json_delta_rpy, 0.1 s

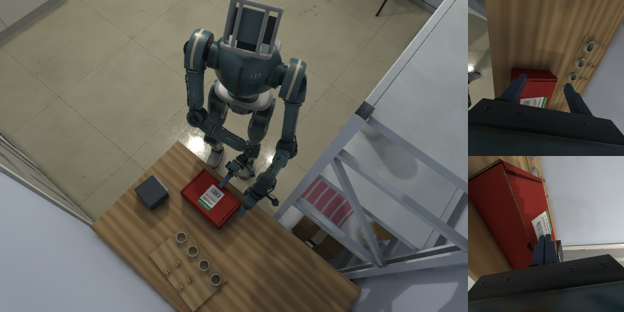R 495 59 105, 89 -36 -26, 23 -12 97, 1. L 589 201 192, 40 -17 -90, 84 -34 43, 75. Base. Camera 984 169 1671, -38 -6 -92, -32 95 7

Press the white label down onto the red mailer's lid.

{"right": {"position": {"x": 3.3, "y": -0.5, "z": 2.3}, "rotation": {"roll": 1.3, "pitch": 3.4, "yaw": 0.1}, "grip": 0.02}}
